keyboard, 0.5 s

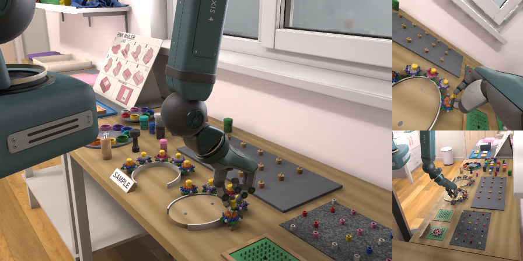R 71 399 703, -4 99 10, 93 0 38, 3, tips 15 34 124, 16 60 125, 7 44 69. Camera 1207, 0 34 94, 100 1 0

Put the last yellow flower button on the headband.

> a1 f2 s1 x3
